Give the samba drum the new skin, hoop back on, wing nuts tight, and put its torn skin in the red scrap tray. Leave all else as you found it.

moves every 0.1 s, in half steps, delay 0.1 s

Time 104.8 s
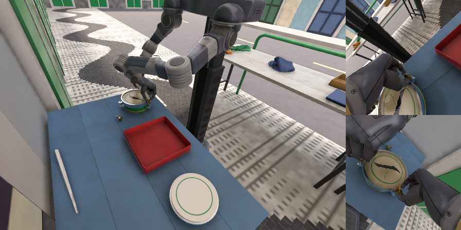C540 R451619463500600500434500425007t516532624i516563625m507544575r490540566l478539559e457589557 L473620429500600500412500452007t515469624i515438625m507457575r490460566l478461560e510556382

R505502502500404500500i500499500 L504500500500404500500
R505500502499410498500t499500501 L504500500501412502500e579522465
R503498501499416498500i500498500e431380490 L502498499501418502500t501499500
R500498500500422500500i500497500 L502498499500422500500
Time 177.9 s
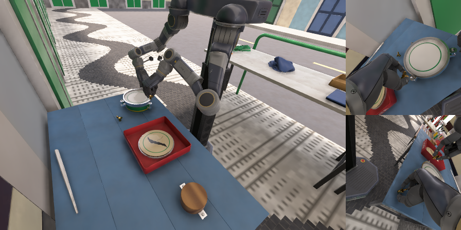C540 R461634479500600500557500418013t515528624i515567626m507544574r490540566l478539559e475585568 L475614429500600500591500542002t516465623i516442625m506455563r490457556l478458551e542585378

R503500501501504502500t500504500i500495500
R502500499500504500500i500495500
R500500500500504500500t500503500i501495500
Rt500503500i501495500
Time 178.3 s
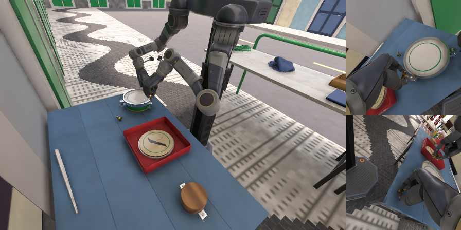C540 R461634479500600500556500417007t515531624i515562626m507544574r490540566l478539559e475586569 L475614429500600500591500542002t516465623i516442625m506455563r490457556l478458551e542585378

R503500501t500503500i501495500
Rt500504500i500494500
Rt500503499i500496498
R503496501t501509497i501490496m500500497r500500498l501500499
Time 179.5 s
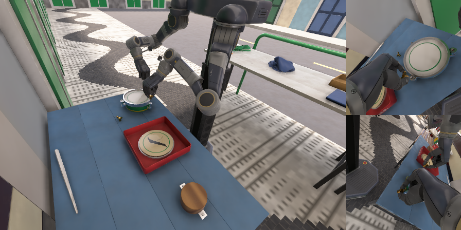C540 R461618479499600500562501422001t515534624i517557625m507544568r490540561l479540555e465579567 L475614429500600500591500542002t516465623i516442625m506455563r490457556l478458551e542585378

R492494473500410500500m500500497r500501497l500501498e413462408
R491494471500406500500e420460396
R491494471500406500500e433458390
R493494470500408500500t503516495m500501498r500501499l500501499e440438391
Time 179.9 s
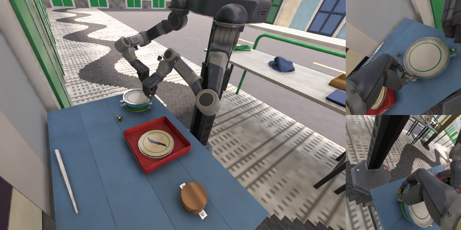C540 R458615473500600500598500480001t515534624i517557625m507544564r490541557l479541552e446571548 L475614429500600500591500542002t516465623i516442625m506455563r490457556l478458551e542585378

R494494474500412500500e448418399
R493494477500420500500e462416405
R493496481500436500500r499501499e477426422
R496496486498454501500e487438440
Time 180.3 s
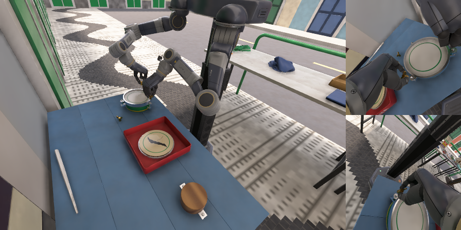C540 R456614467500600500589500545001t515534624i517557626m507545563r490542557l478542551e435555526 L475614429500600500591500542002t516465623i516442625m506455563r490457556l478458551e542585378

R499498494498476501500e494464469
hold
R501500502500500500500
hold
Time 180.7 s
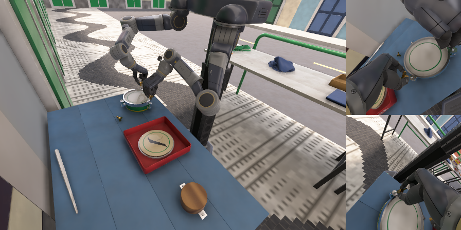C540 R455614464500600500578500563001t515534624i517557625m507545562r490542556l478542551e433547518 L475614429500600500591500542002t516465623i516442625m506455563r490457556l478458551e542585378

R501500502 L501502502
R504512503 L499512503
R507522501 L497522504
R505522502 L498522501
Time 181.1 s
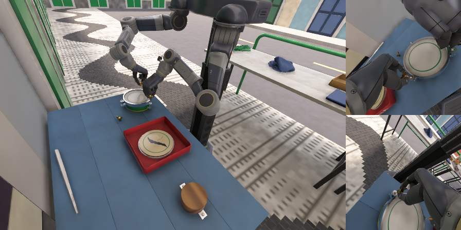C540 R455615464500600500578500563001t515534624i517557625m507545562r490542556l478542551e433548518 L475615429500600500591500542002t516465623i516442625m506455563r490457556l478458551e543585378

R503518501 L501518502e505498496
R503516501500502500500 L503516501500502500500
R503514501t503512496i501488495 L503512501500504500500t500495499i500504499
R501508502500504500500t501504499i500496499 L503508501500504500500t500498500i500501500
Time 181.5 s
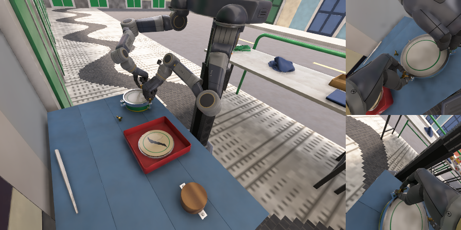C540 R456620464500600500578500563001t515534624i517557625m507545562r490542556l478542551e434550517 L474620429500600500591500542002t516465623i516442625m506455563r490457556l478458551e544585378

R501502502500504500500t500499500i500501500 L500502500498504501500t500501500i500499500
Rt500498500i501502500
R503500501500502500500t500497500i500503500
Rt500498500
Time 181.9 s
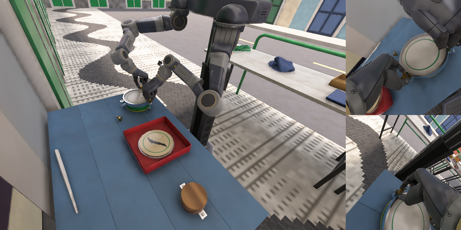C540 R456621465500600500579500561004t515533624i517558626m507545562r490542556l478542551e434551518 L474621429500600500592500539003t516466624i516442625m506455563r490457556l478458551e545585377

L503500501
R500500500500502500500t500498500 L503500501500502500500i500499500
R498494501500516500500 L504494500500516500500
R497488504500536500500e498500529 L504488500500536500500
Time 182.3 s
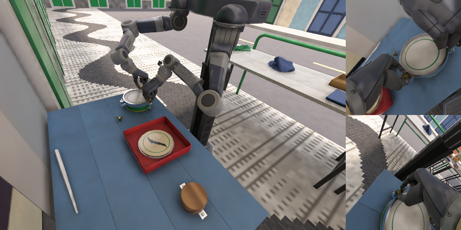C540 R456621464500600500580500560006t515532624i517560626m507545562r490542556l478542551e434551518 L474621429500600500592500539004t516467624i516441625m506455563r490457556l478458551e545585377

R497490504500564500500t500501501i499502500m500499504r500498502l500499501e500504557 L504490500502566499500
R499494503500588500500e505512577 L504496503502590499500
R502498504500592500500m500499503r500499502l500499501 L504498503500596500500
R504498503500586500500t502502500m500500501l501500501 L504498503501590502500
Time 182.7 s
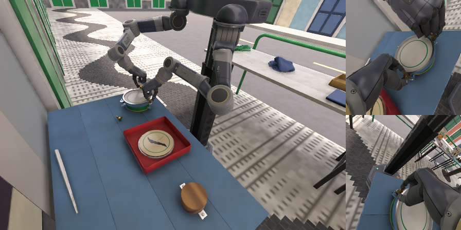C540 R455619465500600500598500519008t513530625i516562626m507544565r490541557l478541552e434553530 L475619429501600500600499493004t516467624i516440625m506455563r490457556l478458551e551571366

R503498501498578501500r500500501l501500502e521512577 L503498501503580501500i500501500
R503498501498568501500t503503499r500500501 L500498500503568501500
R501498502500560500500i500499499 L497498499503562501500
R503498501500560500500e521504554 L497498499500560500500e472478502
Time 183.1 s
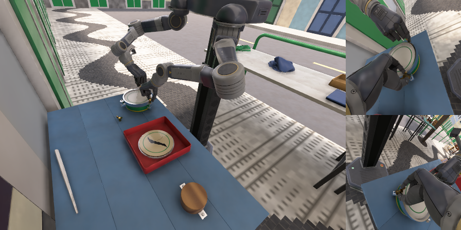C540 R455619465500600500592500460007t514531625i516563626m507544566r490541559l478541553e439556546 L475619429500600499578499437004t516466624i516441625m506455563r490457556l478458551e547547358

R503498501500566500500 L500498500500566500500e491548509
R503498501500572500500 L504498503503576501500e491584518
R503498501498576501500 L504498503503580501500
R501498502498578501500 L504498503500584500500
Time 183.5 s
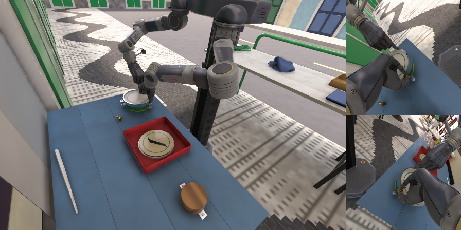C540 R455619465500600501562501421006t515532624i516563625m507544566r490541559l478541554e444556559 L474619429500600500538500408004t516467624i516440625m506455563r490457556l478458551e543552360

R503498501500580500500t502502499e529510539 L504498503500586500500
R503500501500582500500e550564532 L504498503500584500500i500502499
R503498501500582500500t501501500i499499500m499500507r500500507l501498506e562594519 L503498501500584500500
R502498499500586500500t500501500i499500500r500500506l501498505 L503498501500588500500i500502499
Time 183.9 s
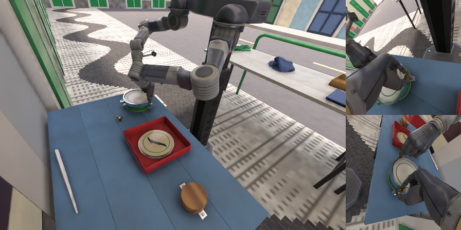C540 R455619465500600500506500400006t515532624i516563625m507544566r490541559l478541554e453561568 L475619429500600500476500403005t517467624i516440625m506455563r490457556l478458551e529555365

R502500499500594500500m500500505r500500504 L502500499498596501500t498498499e410476549
R500498500500602500500 L502500499498604501500i501502499e411464555
R498498501501604502500 L502498499500606500500
R500492500503582501500l500501499 L500492500500582500500e446476545
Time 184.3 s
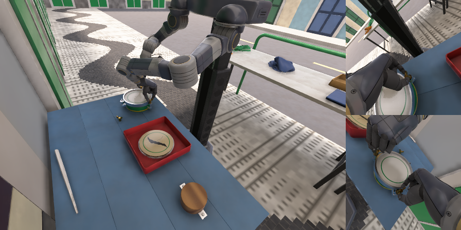C540 R455619465501600499441500419007t514531624i515563625m506544573r490540565l479539559e466583564 L475619429500600500418500443005t517467624i516440624m506455563r490457556l478458551e511550376

R503478501503528501500 L502476499498526501500t498500500i499498500m500501511r500503510l501503508e480480514
R503472501503470501500 L502468499498470501500t498501501i499498501m500501510r500503509l501503507e516490482
R503484501503424501500m500500499 L504480500500424500500i499498501e549502455
R504496503503402501500r500500499 L504494498500402500500r500500501e572528446
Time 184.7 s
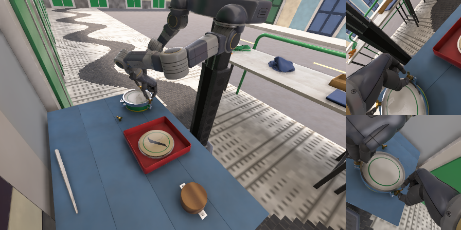C540 R455615465500600499424500435006t515533624i515563625m507544573r490540565l479540558e469590556 L475615429500600500407500464005t515467624i516439624m506457571r490460563l478461557e506547379

R504500503502398499500t500499500m500500502r500500501l500499502e452402558 L502500499500398500500t500501500m500500502r500500502l500500501
R503500501499400498500m500500502l500499501 L502500499500400500500
R500500500499404498500m500500501r500500501e447422505 L502500499501404502500r500500501e588514456
R498500501500408500500m500500499r500500499 L503500501501408502500
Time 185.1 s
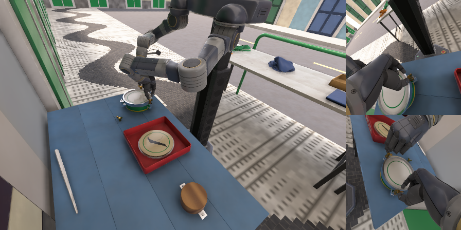C540 R456615465500600501488501401006t515532624i515563625m507543574r490540565l479539559e458570568 L475614429500600500456500410007t515469624i515438625m506456574r490460566l478461559e523552368

R500498500497406499500 L504500500500406500500e583500470
R502498499497400499500l501501499 L504498500500400500500e578486474
R502498499500404500500 L502498499500404500500
R504498498500416500500 L500498500501418502500e540466486
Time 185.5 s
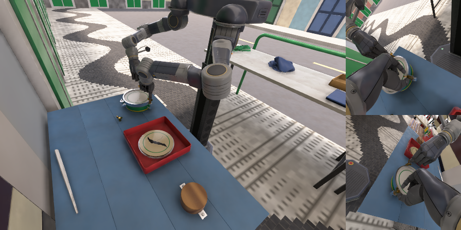C540 R455615465500600500556500417006t515532624i515563625m507544573r490540565l479539559e448562561 L475615429500600499527499404007t515469624i515438625m506456574r490460566l478461559e541551360

R503498501499424498500 L503500501501426502500e531490494
R501500502500426500500 L504500505502426499500e538550506
R501500502500424500500 L503500505502424499500e535588519
R503500501500422500500e472476422 L500498500498422501500
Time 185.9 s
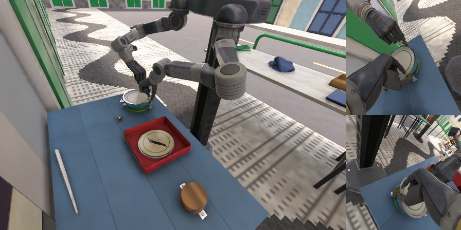C540 R455614465500600500594500465006t515532624i515563625m507544573r490540564l479540558e440559546 L475615429501600500576499435007t515469624i515438625m506456574r490460566l478461559e551552359

R503500501500412500500e474468413 L499498498498410501500
R503500501501400502500 L499498498498398501500
R502500499498394501500e487464402 L497498499498390501500
R500500500500396500500e491444409 L500500500498392501500
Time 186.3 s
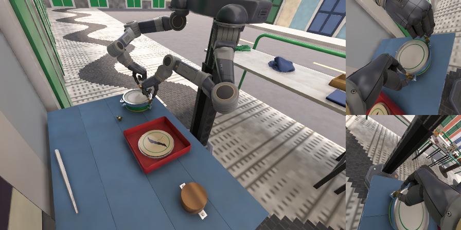C540 R455614465500600500595500531006t515532624i515563625m507544573r490540564l479540558e435554527 L475614429500600501600500497007t515469624i515438625m506456574r490460566l478461559e551573367

R499514503500442500500 L503516501
R501530502500502500500 L503532501497502499500
R504526503500556500500e502524537 L500528500497554499500
R503510501500592500500e503524572 L503512501497590499500
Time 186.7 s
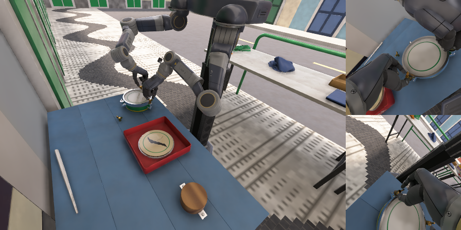C540 R455618465500600500574500567007t515532624i515563625m507544573r490540564l479540558e434549517 L475618429499600501592500539007t515469624i515438625m506456574r490460566l478461559e545584377

R501502502500602500500t501501500e510534592 L505502502499602498500
R502500504498600501500 L505502502501600497500
R502500504498588501500 L504500503502590499500i500501500
R501498502500574500500e520516570 L501496502503574501500
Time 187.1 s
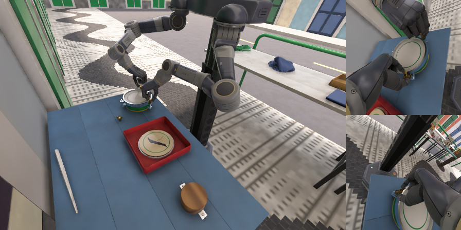C540 R455619465500600500600500502007t514531624i515563625m507544573r490540564l479540558e436555535 L475620429501600499595499470008t515469624i515436625m506456574r490460566l478461559e552563362

R501498502500564500500 L501496502503564501500t499499500i500502500
R503498501500560500500 L500498500501560502500
R503498501498562501500e525506557 L500498500501562502500
R501500502498564501500 L500498500500566500500i501503499e477516507
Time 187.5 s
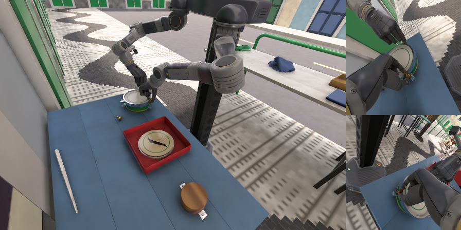C540 R455619465500600501588500452007t513531624i515563625m507544573r490540564l479540558e441559549 L475619429500600500568499427008t516469624i515437626m506456574r490460566l478461559e545543358

R501500502500566500500 L501498502500568500500
R501498502500572500500 L502498504502574499500e460532514
R501500502500580500500 L502498504502582499500
R504500503500584500500e537512545 L502498504500586500500e432516525
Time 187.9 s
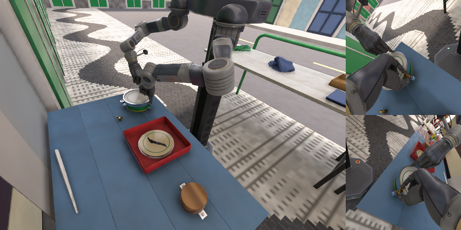C540 R455619465500600500553501415007t514532624i515564625m507544573r490540564l479540558e447559561 L475619429500600500523500403008t515469625i516437625m506456574r490460566l478461559e538548360

R504500503500584500500e544540532 L503498501501586502500t498498500
R503500501500584500500 L503498501500584500500
R502498499500588500500e555584500 L503498501500588500500i499502499e418492543
R502500499500594500500 L503500501500594500500t499498499
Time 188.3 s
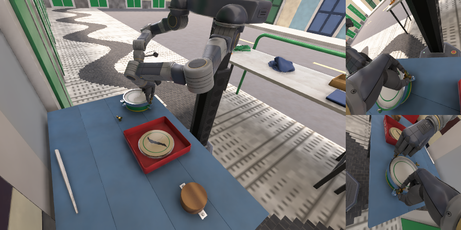C540 R455619465500600501493501400007t514532624i515564625m507544573r490540564l479540558e456566569 L475619429500600500460500408007t515469625i516438625m506456574r490460566l478461559e523550367

R500498500501600502500 L503500501498598501500i500502500e417486559
R500498500501606502500 L503498501498604501500
R500498500501594502500 L502498499498592501500i500501500e442482551
R503500501501552502500 L502500499500550500500
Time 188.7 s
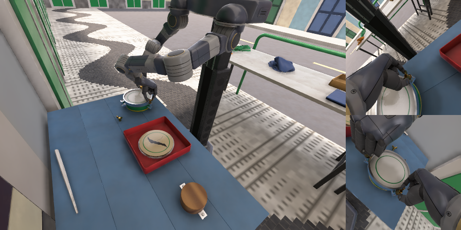C540 R455619465500600500427500431008t513530624i515563625m507544573r490540564l479540558e470589559 L475619429500600500409500460007t515469625i515438625m506456574r490460566l478461559e507547379

hold
Lt498498499
R503500501502500499500 L504498498498500501500
hold
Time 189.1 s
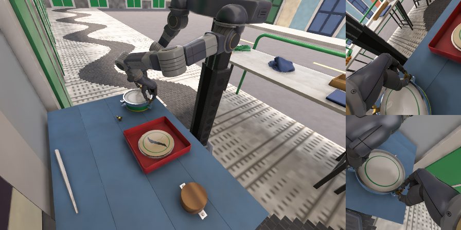C540 R455619465500600499414499450008t513530624i515563625m507544573r490540564l479540558e473595552 L475619429500600501402501481007t515469624i515438625m506456574r490460566l478461559e503546382

L502500499t499498499i500501500
hold
L503498501t499498500i500501500
R503486501500486500500 L504484500500486500500
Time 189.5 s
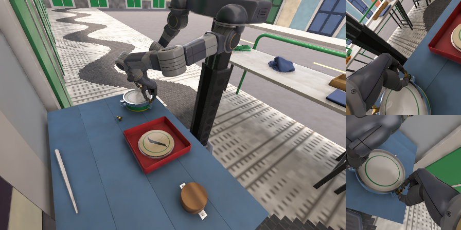C540 R455619465500600500413500450008t513531624i515563625m507544573r490540564l479540558e473595552 L475619429500600500402500481006t515468624i515438626m506456574r490460566l478461559e503546382

R503468501500468500500 L507468501500468500500e518488478
R503472501500440500500 L505472502500440500500e536494463
R503490501500410500500 L503488501501410502500t501500500i500499500e559508448
R503498501500398500500 L502498499501398502500t501502500e577516442
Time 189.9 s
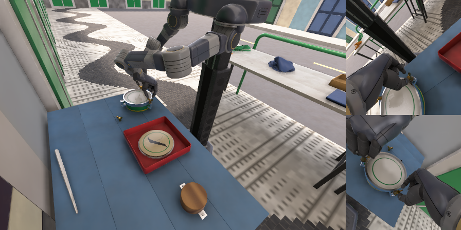C540 R455615465500600501436501423006t515532624i515563625m507544573r490540564l479540558e469589558 L475615429500600500414500449004t514467624i515439625m506456574r490460566l478461559e507545378

R503498501500398500500e446398545 L502500499500400500500
R502498499499402498500 L502500499500404500500
R500498500497408499500 L504500498500406500500e584502458
R498498501497408499500e456464472 L504498500501406502500
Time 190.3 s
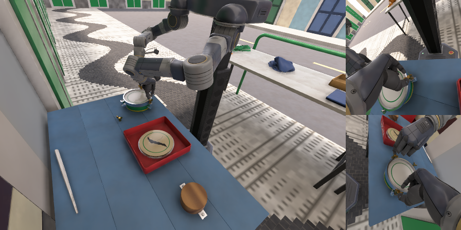C540 R455615465500600501506501400006t515532624i515563625m507544573r490540564l479540558e457568568 L475615429500600499473499404007t515469624i515438625m506456574r490460566l478461559e525547366

R500500500497402499500 L503498501501404502500
R504498498497402499500 L500498500501404502500e562464477
R504498498500422500500 L501500502500422500500e530448488
R503498501500442500500 L503498501502442499500e506438495
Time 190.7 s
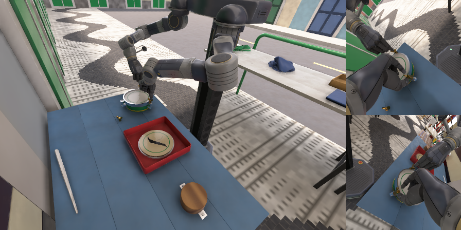C540 R455614465500600500569500428006t515532624i515563625m507544573r490540564l479540558e447563559 L475615429500600499542499409007t515469624i515438625m506456574r490460566l478461559e541543359

R501500502500452500500 L501498502501452502500
R501500502500454500500 L501500502500452500500e492450502
R501500502500452500500 L504498503502452499500e503494501
R503500501500450500500e487498473 L504500505500450500500e525556493
